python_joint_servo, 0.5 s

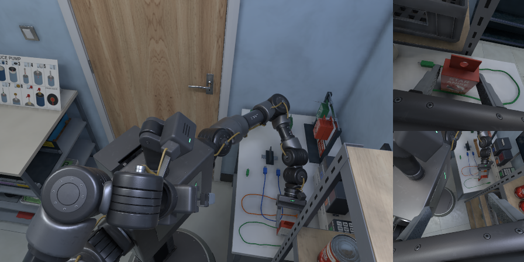R joints 153 32 -70 100 -70 71 -95, 236 -83 632, -9 54 -83, 84 49 23, 110. L joints 35 82 -62 121 -22 12 -123, 424 311 67, 37 -74 -56, -89 -45 0, 68. Torso joints 751. Base. Camera 446 -288 1160, -43 52 -74, 76 64 0
right.servo_j([2.664, 0.551, -1.216, 1.745, -1.216, 1.243, -1.657])
right.gripper.move(0.110)
left.servo_j([0.604, 1.432, -1.083, 2.116, -0.388, 0.201, -2.149])
left.gripper.move(0.068)
torso.move(0.751)
base.move(0.000, 0.000, 0.000)

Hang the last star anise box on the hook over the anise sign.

left.servo_j([0.606, 1.433, -1.082, 2.117, -0.390, 0.203, -2.147])
left.gripper.move(0.059)
